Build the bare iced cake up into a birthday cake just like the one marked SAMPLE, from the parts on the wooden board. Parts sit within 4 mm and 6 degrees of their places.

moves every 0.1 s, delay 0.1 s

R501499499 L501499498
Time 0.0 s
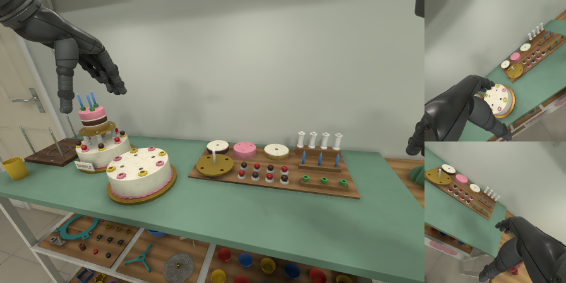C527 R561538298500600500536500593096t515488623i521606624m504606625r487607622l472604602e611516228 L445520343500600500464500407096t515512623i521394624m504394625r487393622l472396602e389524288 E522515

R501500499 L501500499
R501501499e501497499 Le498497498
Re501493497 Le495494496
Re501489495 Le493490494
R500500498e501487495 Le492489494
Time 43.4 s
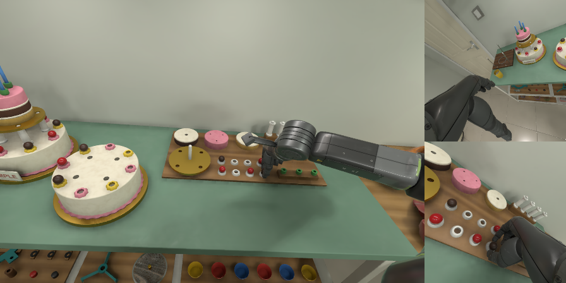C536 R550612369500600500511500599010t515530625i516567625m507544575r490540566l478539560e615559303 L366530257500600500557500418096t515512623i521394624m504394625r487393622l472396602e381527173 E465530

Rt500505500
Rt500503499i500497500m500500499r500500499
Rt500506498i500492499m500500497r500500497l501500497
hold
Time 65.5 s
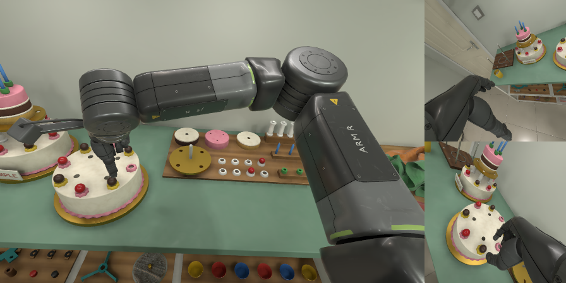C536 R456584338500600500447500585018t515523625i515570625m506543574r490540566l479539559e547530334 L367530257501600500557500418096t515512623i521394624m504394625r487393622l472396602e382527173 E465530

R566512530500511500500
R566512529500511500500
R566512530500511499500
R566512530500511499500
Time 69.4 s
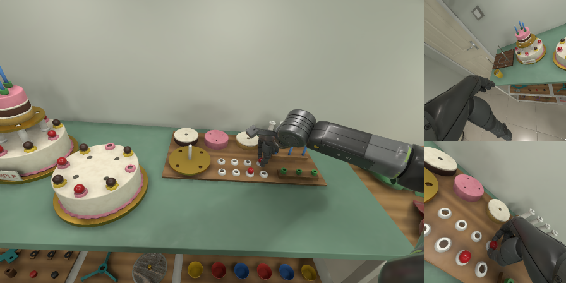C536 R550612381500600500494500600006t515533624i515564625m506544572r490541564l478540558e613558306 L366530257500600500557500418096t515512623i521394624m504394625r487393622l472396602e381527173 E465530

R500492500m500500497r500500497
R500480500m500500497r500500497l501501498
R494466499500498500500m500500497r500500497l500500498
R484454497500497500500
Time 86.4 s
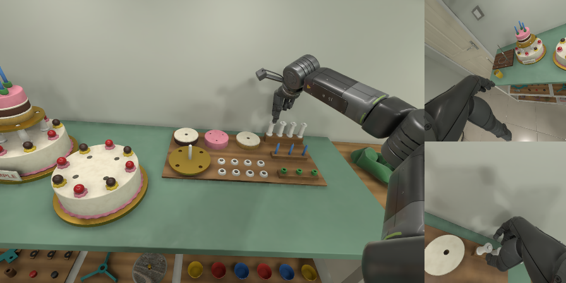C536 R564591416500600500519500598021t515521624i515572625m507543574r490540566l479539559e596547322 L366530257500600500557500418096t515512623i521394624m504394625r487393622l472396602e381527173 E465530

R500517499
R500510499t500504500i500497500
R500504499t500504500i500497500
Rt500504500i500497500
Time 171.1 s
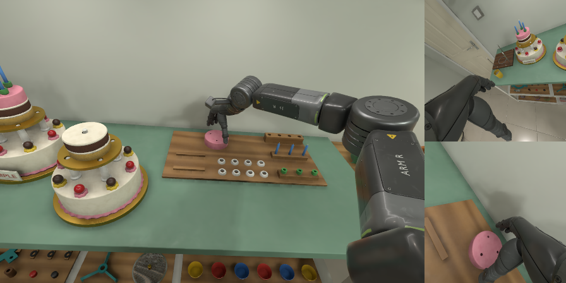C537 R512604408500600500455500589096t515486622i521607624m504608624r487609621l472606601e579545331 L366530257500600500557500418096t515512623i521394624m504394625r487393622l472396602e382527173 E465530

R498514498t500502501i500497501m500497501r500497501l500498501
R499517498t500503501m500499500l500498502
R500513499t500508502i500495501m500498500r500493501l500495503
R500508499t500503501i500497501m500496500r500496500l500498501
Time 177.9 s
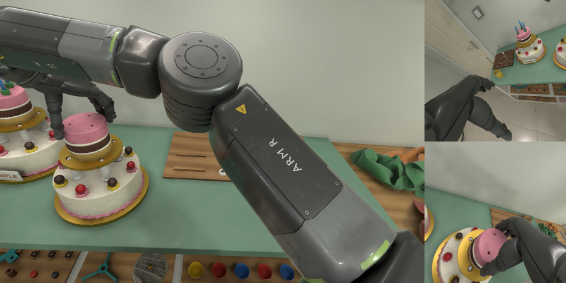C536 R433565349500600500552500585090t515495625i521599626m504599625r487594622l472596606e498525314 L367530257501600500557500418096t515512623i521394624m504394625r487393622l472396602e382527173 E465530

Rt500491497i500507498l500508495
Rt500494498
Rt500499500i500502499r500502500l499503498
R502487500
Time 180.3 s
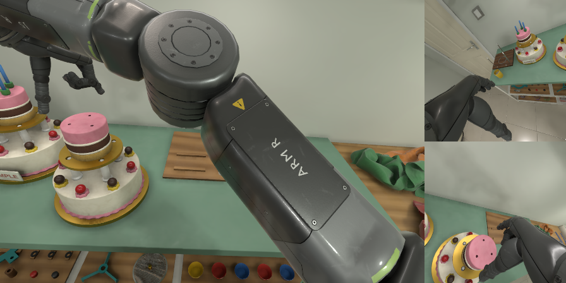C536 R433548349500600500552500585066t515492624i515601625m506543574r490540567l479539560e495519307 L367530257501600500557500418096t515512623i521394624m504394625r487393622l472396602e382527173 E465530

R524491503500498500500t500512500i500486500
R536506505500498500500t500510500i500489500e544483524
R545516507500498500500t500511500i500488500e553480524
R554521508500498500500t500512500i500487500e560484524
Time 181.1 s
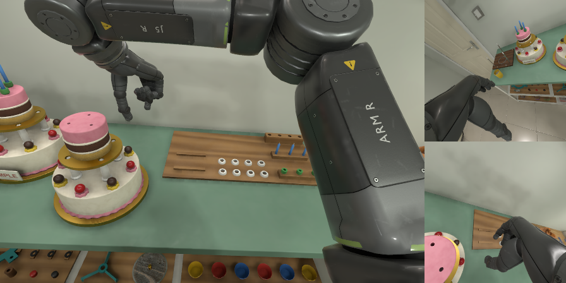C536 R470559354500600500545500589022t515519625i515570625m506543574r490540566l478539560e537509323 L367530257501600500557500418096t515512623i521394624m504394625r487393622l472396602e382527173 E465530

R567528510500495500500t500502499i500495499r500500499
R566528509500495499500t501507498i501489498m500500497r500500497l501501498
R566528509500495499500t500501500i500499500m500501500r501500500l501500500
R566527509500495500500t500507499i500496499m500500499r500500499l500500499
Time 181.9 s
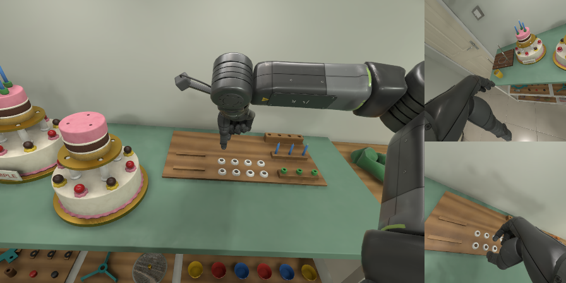C536 R522583362500600500533500594015t515526624i515568625m506543574r490540566l479539560e591532321 L366530257501600500557500418096t515512623i521394624m504394625r487393622l472396602e382527173 E465530

R565528509500496500500
R565528509500496500500
R565529509500497500500
R563527509500497499500e534550457
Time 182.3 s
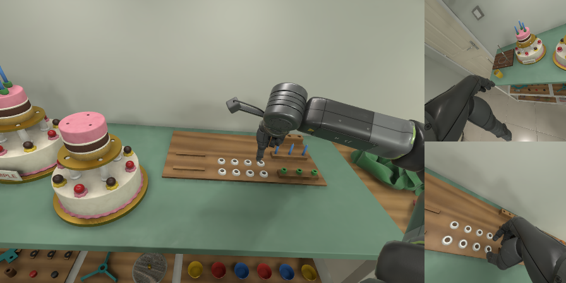C536 R547594366500600500527500596015t515525624i515568625m506543574r490540566l479539560e611556307 L366530257501600500557500418096t515512623i521394624m504394625r487393622l472396602e381527173 E465530

R557525508
R542521505501499499500
R525516503501499500500
R510509502
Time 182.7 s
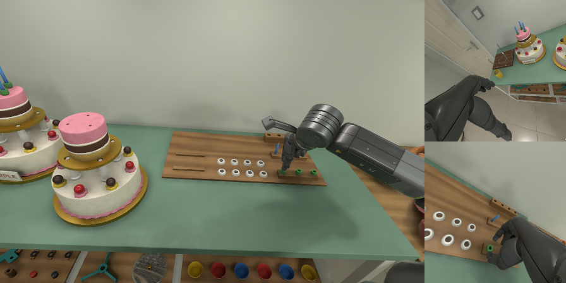C536 R565603369500600500525500597015t515525624i515568625m506543574r490540566l479539560e619568294 L366530257500600500557500418096t515512623i521394624m504394625r487393622l472396602e381527173 E465530

R503503501
hold
hold
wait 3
R497499500
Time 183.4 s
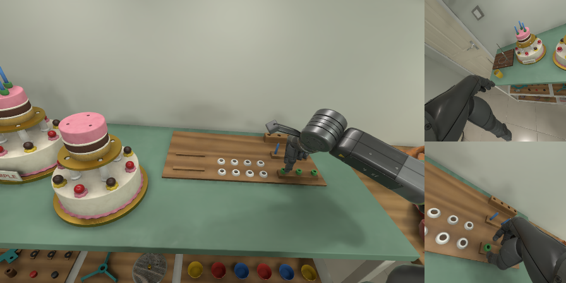C536 R566604369500600500525500597015t515525624i515568625m506543574r490540566l479539560e619568294 L366530257500600500557500418096t515512623i521394624m504394625r487393622l472396602e381527173 E465530

hold
R498499499
hold
hold
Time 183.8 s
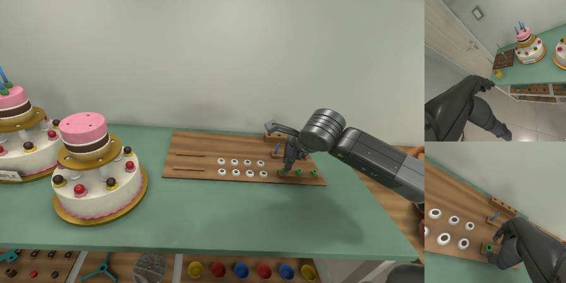C536 R565604369500600500525500597015t515525624i515568625m506543574r490540566l479539560e619568294 L366530257500600500557500418096t515512623i521394624m504394625r487393622l472396602e381527173 E465530

hold
R500508500t500501500
R500516500t501505499i501495499m500500499r500500499l500500499
R501515500t500502500i500498500m499500500r500500501l501500500
R500507500t500504500i500496500r500500501
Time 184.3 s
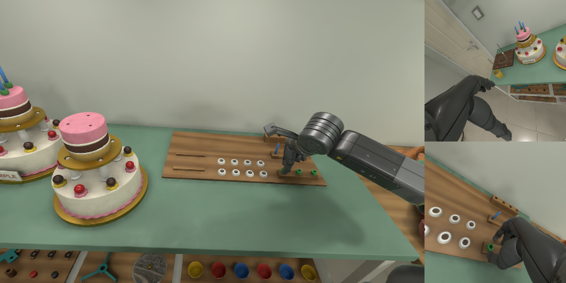C536 R565608369500600500524500597012t515528624i516565625m506543574r490540566l479539559e619568293 L366530257500600500557500418096t515512623i521394624m504394625r487393622l472396602e381527173 E465530

hold
Rt500504500i500496500
Rt500503500i500496500
Rt500503500i500496500m501500500r500500499
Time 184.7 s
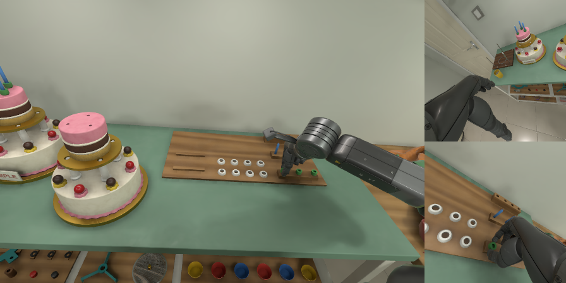C536 R565609369500600500525500597007t515531624i516562625m506543574r490540567l479539560e619568293 L366530257500600500557500418096t515512623i521394624m504394625r487393622l472396602e381527173 E465530

Rt500499500i500499500
Rt500504499i500496499m500500499l500500499
Rt501507498i501494498m500500497r500500497l500500497
R500493499
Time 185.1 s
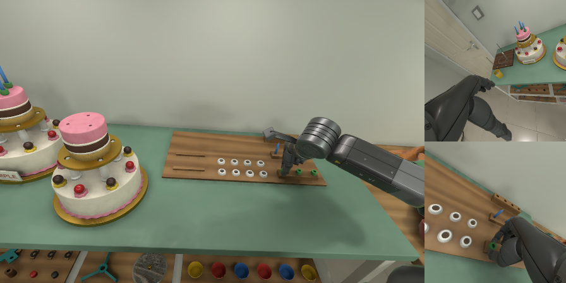C536 R565609369500600500525500597005t515532624i515561625m506543574r490540566l479539559e619568293 L366530257500600500557500418096t515512623i521394624m504394625r487393622l472396602e381527173 E465530

R500483499t500507498i501493498m500500497r500500497l500500497
R491472498500498500500m500500497r500500497
R475466496500496500500m500500497r500500497l500500498
R457465493500493500500t501507498m500500497r500500497l500501498
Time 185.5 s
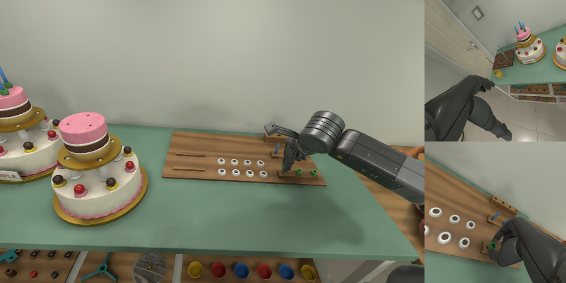C536 R563602368500600500523500597004t515533624i516560625m506544570r490540561l479539556e618565296 L366530257500600500557500418096t515512623i521394624m504394625r487393622l472396602e381527173 E465530

R444469491500492500500
R436472489499490500500m500500497r500501498l500501498
R435474488499489500500
R435473488500488500500e464458534
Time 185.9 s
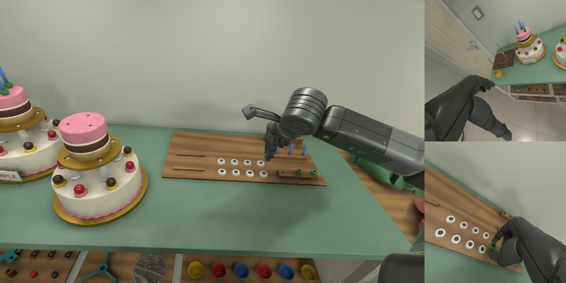C536 R541590365500600500511500599004t515533624i516560625m507544566r490540559l478541553e609552311 L366530257500600500557500418096t515512623i521394624m504394625r487393622l472396602e381527173 E465530

R434473488500488500500m500501498r499501499e461455531
R435473489500487500500
R435474488500487500500
R435474488500486501500
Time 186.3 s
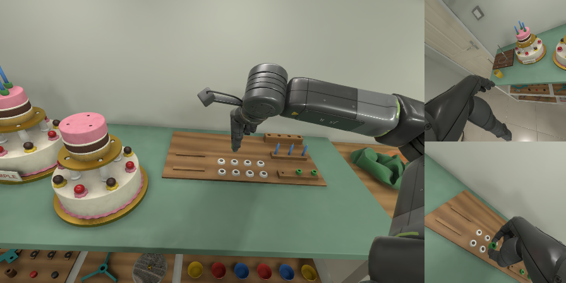C536 R515580360501600500494500600005t515533624i516560625m507545564r490541558l478541553e592535322 L366530257500600500557500418096t515512623i521394624m504394625r487393622l472396602e382527173 E465530

R435474488500486501500
R435473488500486501500e449469512
R435473488500486501500
R436473488500486501500
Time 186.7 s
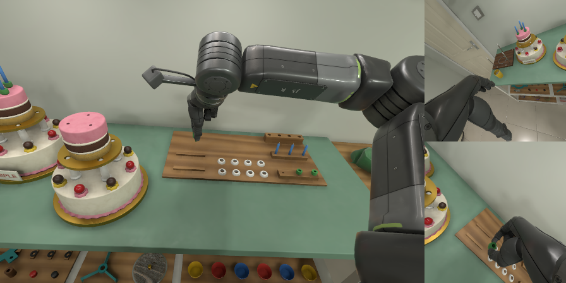C536 R489570356501600500475500597005t515533624i516560625m507545564r490541558l478541553e571523328 L366530257500600500557500418096t515512623i521394624m504394625r487393622l472396602e382527173 E465530

R437474488500487500500
R436473488500487501500
R436473488500488501500e444485497
R436473489500489501500e443485492
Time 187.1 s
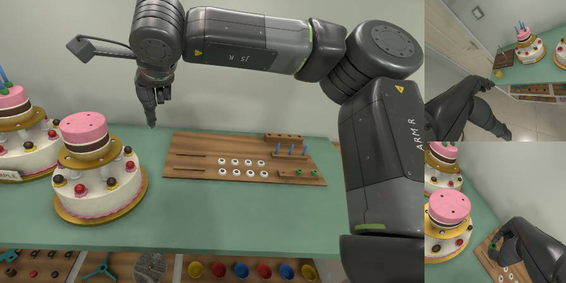C536 R463559351501600500458501591005t515533624i516560625m507545564r490541558l478541553e550516328 L366530257500600500557500418096t515512623i521394624m504394625r487393622l472396602e382527173 E465530

R436473489501490501500
R439479489501492501500
R442489489500493501500
R455502492
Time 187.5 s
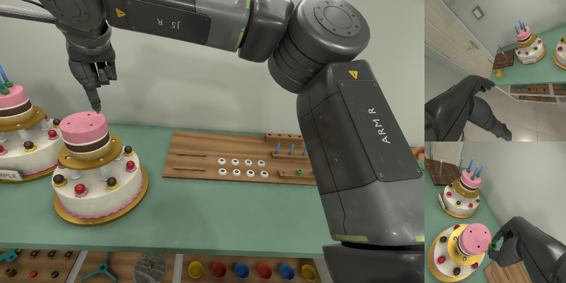C536 R437550347501600500447501585005t515533624i516560625m507545564r490541558l478541553e526513323 L366530257500600500557500418096t515512623i521394624m504394625r487393622l472396602e382527173 E465530

R475514495500498501500
R493517499
hold
hold
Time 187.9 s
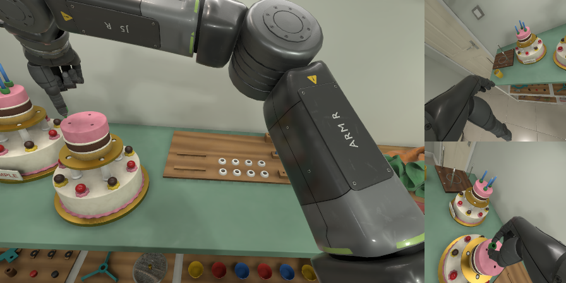C536 R428555345501600499444501583005t515533624i516560625m507545564r490541558l478541553e521516323 L367530257501600500557500418096t515512623i521394624m504394625r487393622l472396602e382527173 E465530

R501499499
Rt502506499r500501499
hold
hold
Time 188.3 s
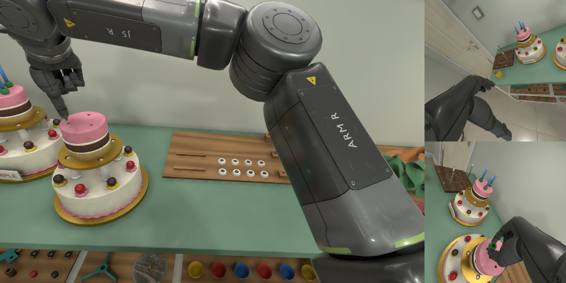C536 R427555345500600500444500583005t515533624i516560625m507545564r490542557l478541552e521516323 L367530257501600500557500418096t515512623i521394624m504394625r487393622l472396602e382527173 E465530

hold
hold
R503498500
R504498500
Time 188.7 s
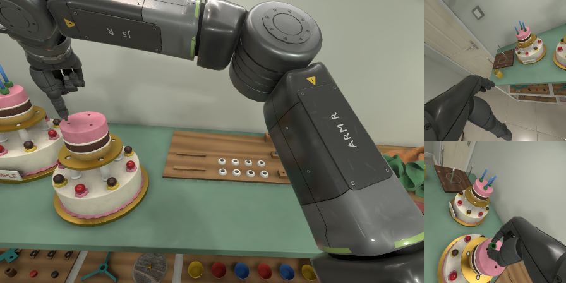C536 R427555345500600500444500583005t516532624i516560625m507545564r490542557l478541552e521516323 L367530257501600500557500418096t515512623i521394624m504394625r487393622l472396602e382527173 E465530

hold
hold
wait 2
R501501499
R501502499
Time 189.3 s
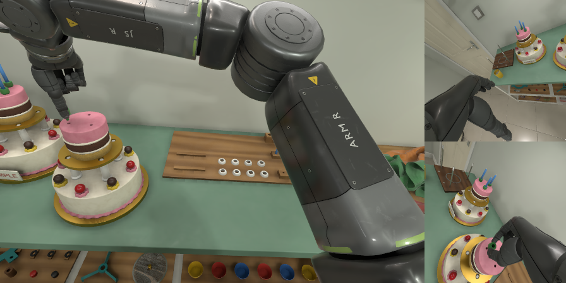C536 R428555345500600500444500583005t516532624i516560625m507545564r490542557l478541552e521516323 L367530257501600500557500418096t515512623i521394624m504394625r487393622l472396602e382527173 E465530

R501503500
R502503500
R502504500
R502504500
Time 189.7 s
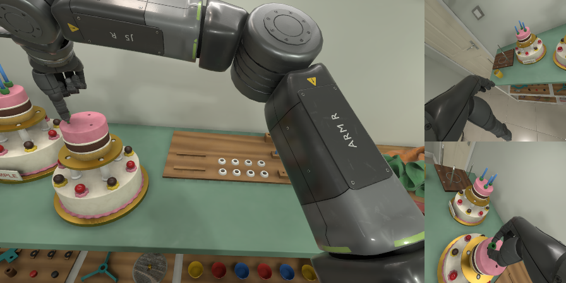C536 R428557345500600500444500583005t516532624i516560625m507545564r490542557l478541552e521517323 L367530257501600500557500418096t515512623i521394624m504394625r487393622l472396602e382527173 E465530

R502504499
R502504499
R502504499
R502504500t500507498
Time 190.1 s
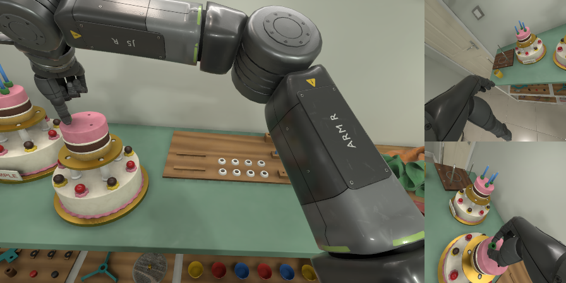C536 R428559345500600500444500583005t516532624i516560625m507545564r490542557l478541552e522517324 L367530257501600500557500418096t515512623i521394624m504394625r487393622l472396602e382527173 E465530

hold
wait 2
Rt500504499i500496499
Rt500501500i500499500
Rt500499500i500501500
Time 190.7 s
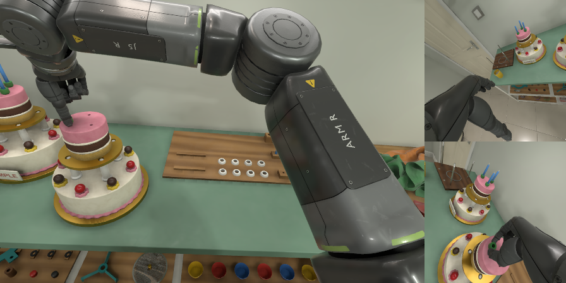C536 R428560345500600500444500583005t515532624i515560625m507545564r490542557l478541552e522518324 L367530257501600500557500418096t515512623i521394624m504394625r487393622l472396602e382527173 E465530

Rt500499500i500501500
Rt500498500i500502500
Rt500497500i499503500
Rt500495500i499505500m500500502r500500502l500500502
Rm500498504l500500503
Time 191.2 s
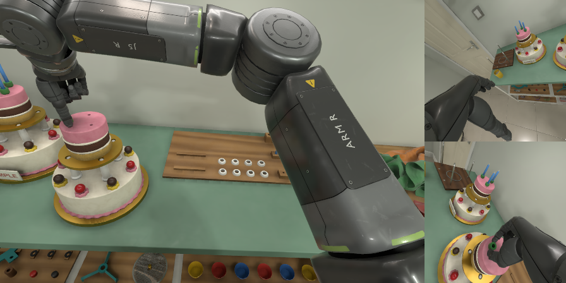C536 R428560345500600500444500583010t515529624i515564626m507545564r490542557l478541552e522518324 L367530257501600500557500418096t515512623i521394624m504394625r487393622l472396602e382527173 E465530

Ri500503500m500499503r500498506l500499503
Rm500498505r500499504l500500503
Rr500501503
Rm500499504r500500502l501500502
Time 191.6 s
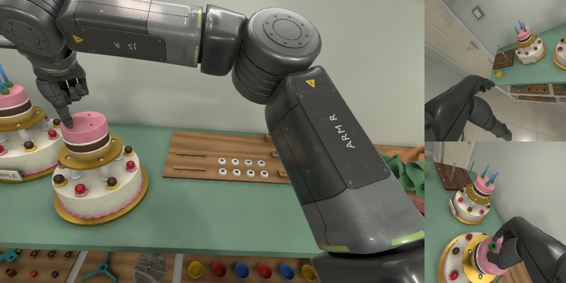C536 R428560345500600500444500583014t515526624i515568626m507543570r490541563l478540556e522518324 L367530257501600500557500418096t515512623i521394624m504394625r487393622l472396602e382527173 E465530

R501495499r500499503
R501483499500501500500m500501502
R507473500501502500500l500499501
R525475503501505500500m499501501
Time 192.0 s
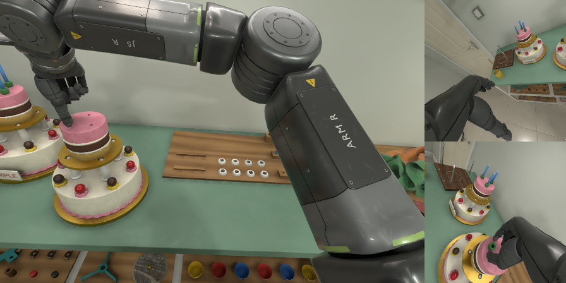C536 R428556345500600499445501584014t515526624i515568626m507542573r490540566l479540558e522516323 L367530257501600500557500418096t515512623i521394624m504394625r487393622l472396602e382527173 E465530

R545486507500507500500m499501501
R562504510500509500500m500501501l501500501e553495510
R569517511500510500500
R570523511500511500500
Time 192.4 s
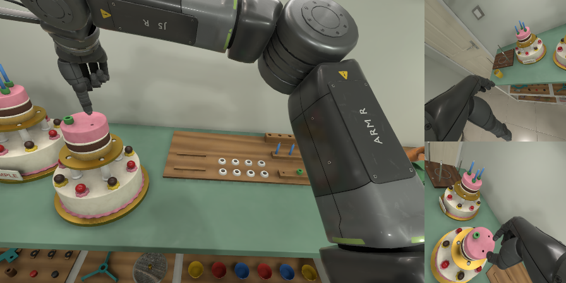C536 R446553348500600501454499589015t515526624i515568626m506543574r490540566l479539559e541513326 L367530257501600500557500418096t515512623i521394624m504394625r487393622l472396602e382527173 E465530

R569524511499512500500
R569525510499513499500
R570525510500514499500e555515499
R570524511500514499500
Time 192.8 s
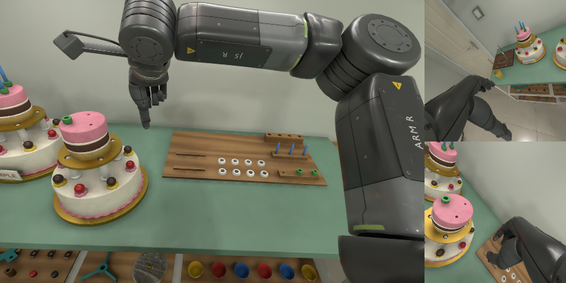C537 R473564352500600500469500595015t515526624i515568626m507544574r490540566l479539559e564519328 L366530257501600500557500418096t515512623i521394624m504394625r487393622l472396602e382527173 E465530

R571524511500515500500
R570525511499515500500
R570525511500515499500
R570525511500515499500
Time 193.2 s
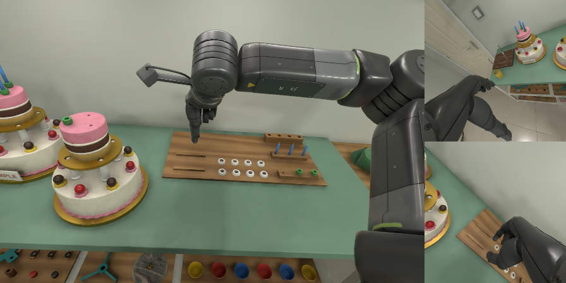C536 R501574357499600500489500599015t515526624i515568626m507544574r490540566l479539559e586531324 L366530257501600500557500418096t515512623i521394624m504394625r487393622l472396602e382527173 E465530

R569524510500515499500
R569524510500514500500
R569524510500514499500
R570525510500513499500
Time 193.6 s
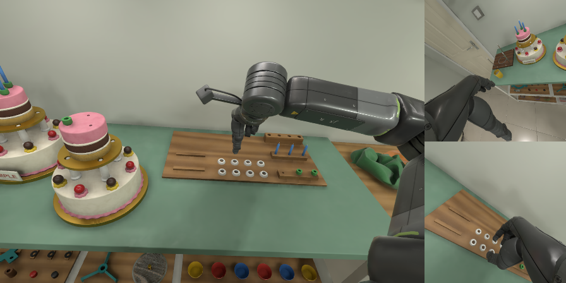C536 R528584361499600500509500600015t515526624i515568626m507544574r490540566l479539559e605547314 L366530257501600500557500418096t515512623i521394624m504394625r487393622l472396602e381527173 E465530

R569524510500512499500
R569525511500512500500e529543460
R568524511500511499500e522543462
R566524510500509499500
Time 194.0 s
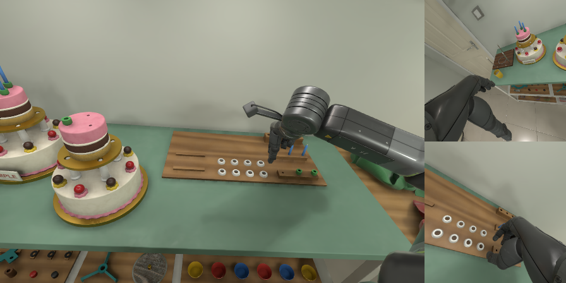C536 R556594365499600500526500597015t515526624i515568626m507544574r490540566l479539559e617565299 L366530257501600500557500418096t515512623i521394624m504394625r487393622l472396602e381527173 E465530

R559522509500507499500
R544520506500505500500
R525514503
R510508501501501499500
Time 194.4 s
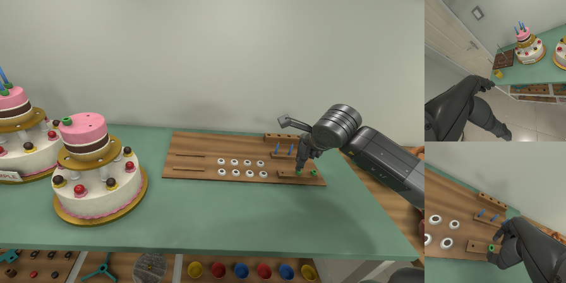C536 R576603369499600499534501594015t515526624i515568626m507544574r490540566l479539559e620574288 L366530257500600500557500418096t515512623i521394624m504394625r487393622l472396602e381527173 E465530

hold
hold
hold
hold
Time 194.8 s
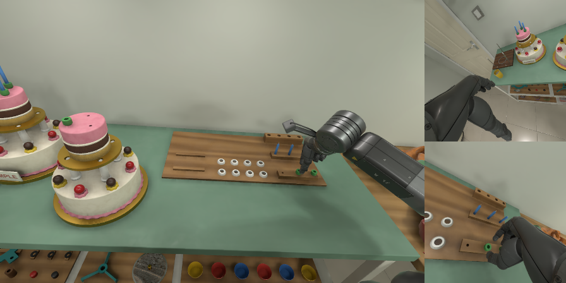C536 R578604369500600500535500594015t515526624i515568626m507544574r490540566l479539559e621574288 L366530257500600500557500418096t515512623i521394624m504394625r487393622l472396602e381527173 E465530

hold
hold
R498499500
R497499500
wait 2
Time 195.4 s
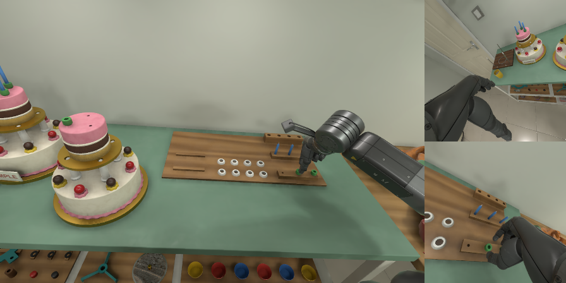C536 R577604369500600500535500594015t515526624i515568626m507544574r490540566l479539559e621574288 L366530257500600500557500418096t515512623i521394624m504394625r487393622l472396602e381527173 E465530

hold
R500505500
R500510500t500502500i500497500
R500512500t500505499i500495499e500504498
R500509501t500502500i500497500
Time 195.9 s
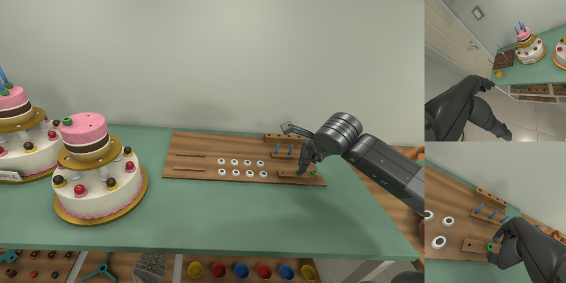C536 R577607369500600500535500594013t515527624i515566626m507544574r490540566l479539559e621574288 L366530257500600500557500418096t515512623i521394624m504394625r487393622l472396602e381527173 E465530

R500506500t500504500i500495500
R500502500
Rt500504500i501494500
Rt500504500i501494500
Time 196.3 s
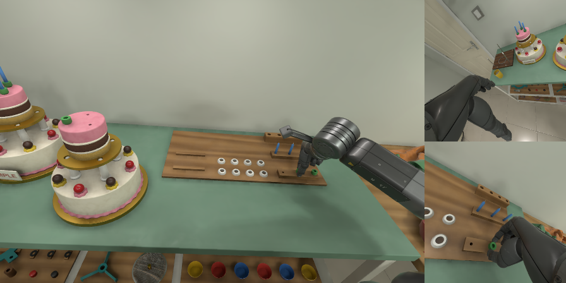C536 R578609369500600500535500594007t515531624i515561626m507544574r490540566l479539559e621574287 L366530257500600500557500418096t515512623i521394624m504394625r487393622l472396602e381527173 E465530

Rt500501499i500497499
R499500500t501506498i501494497m500500498r500500498l500500499
Rt501507498i501493497m500500497r500500497l500500497
Rt501508498m500500497
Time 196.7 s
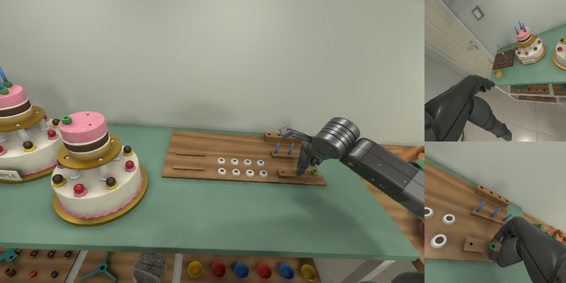C536 R578609369500600500535500594005t515531624i516559625m507544573r490540565l479539559e621574287 L366530257500600500557500418096t515512623i521394624m504394625r487393622l472396602e381527173 E465530

Rm500500497r500500497l501500497
R500493500m500500497r500500497
R500482500m500500497l501501498
R490472499500498500500m500500497r500500497l500500498
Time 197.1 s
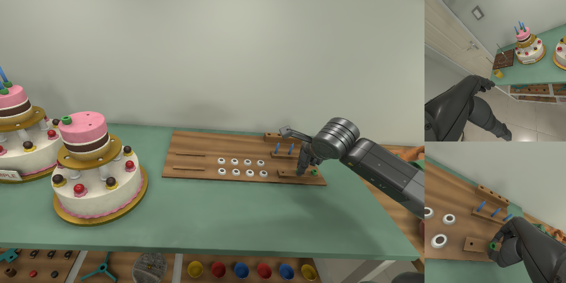C537 R578608369500600500535500594005t515532624i516559625m507544569r490540561l479540555e621574287 L366530257500600500557500418096t515512623i521394624m504394625r487393622l472396602e381527173 E465530

R473466497500496500500
R455467496500493500500m500500497r500501498l500501498e490478529
R442470495500491500500e484472536
R435474494499490500500
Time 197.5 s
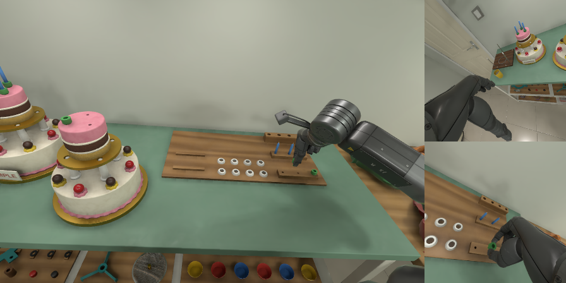C537 R565595368500600501528499596005t515532624i516559625m507544566r490540559l479540553e617566298 L366530257500600500557500418096t515512623i521394624m504394625r487393622l472396602e381527173 E465530

R432475493500489500500r500501499
R431477492499488500500
R432476493500488501500
R432475494500487501500e463455531
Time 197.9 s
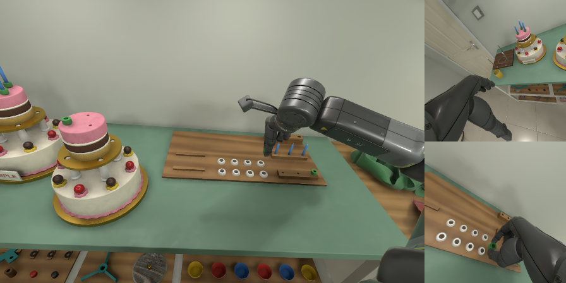C536 R539586365501600500513500599005t515532624i516559625m507544565r490541558l479541552e606549313 L366530257500600500557500418096t515512623i521394624m504394625r487393622l472396602e381527173 E465530

R432475493500486501500
R433475493500486500500
R433476493500486500500
R433475493500486501500
